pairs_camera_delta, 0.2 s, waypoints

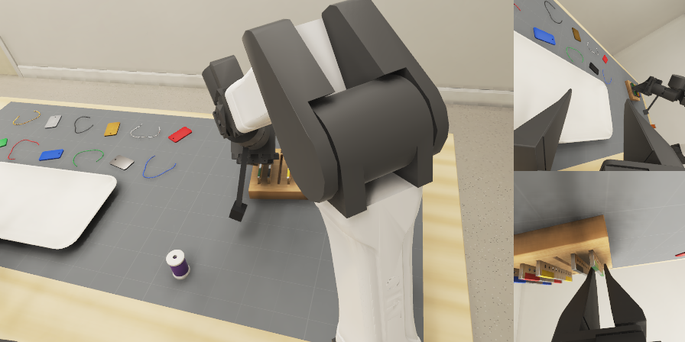R 8 -16 729, 17 4 99, -99 -1 17, 14. L -495 16 659, 72 -30 63, 58 -26 -78, 75. Camera 527, -11 -72 -69

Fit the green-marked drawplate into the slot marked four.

R: position x=+0 y=+0 z=+0 rotation rx=+0.1 ry=-0.1 rz=+0.0 grip=-14 | L: position x=+0 y=+0 z=+0
